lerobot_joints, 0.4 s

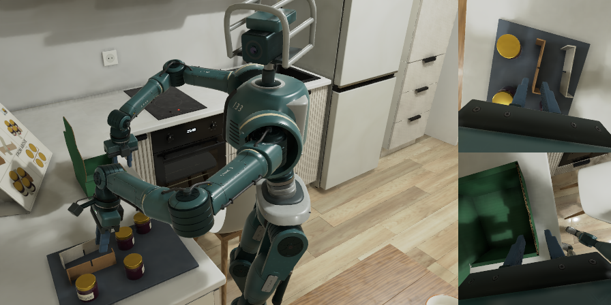R joints 96 24 -112 82 -93 77 -64, 543 -153 78, 11 -18 -98, -85 -53 0, 40. L joints 88 56 -96 103 -107 79 -102, 504 299 101, 23 12 -97, 49 -87 1, 26. Torso joints 475. Base. Camera 179 1115 839, -3 -87 -49, -100 3 0
{"right_j1.pos": 96.0, "right_j2.pos": 24.0, "right_j3.pos": -112.1, "right_j4.pos": 81.7, "right_j5.pos": -92.9, "right_j6.pos": 76.8, "right_j7.pos": -63.5, "right_grip.pos": 37, "left_j1.pos": 87.9, "left_j2.pos": 56.3, "left_j3.pos": -96.0, "left_j4.pos": 102.6, "left_j5.pos": -107.4, "left_j6.pos": 79.1, "left_j7.pos": -101.6, "left_grip.pos": 24, "t1.pos": 475.0, "forward.pos": 0.0, "left.pos": 0.0, "turn_left.pos": 0.0}

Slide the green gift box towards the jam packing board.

{"right_j1.pos": 94.2, "right_j2.pos": 23.6, "right_j3.pos": -112.7, "right_j4.pos": 80.9, "right_j5.pos": -94.2, "right_j6.pos": 75.2, "right_j7.pos": -63.2, "right_grip.pos": 37, "left_j1.pos": 87.9, "left_j2.pos": 56.3, "left_j3.pos": -96.0, "left_j4.pos": 102.5, "left_j5.pos": -107.4, "left_j6.pos": 79.1, "left_j7.pos": -101.7, "left_grip.pos": 24, "t1.pos": 475.0, "forward.pos": -0.2, "left.pos": -0.1, "turn_left.pos": 0.0}
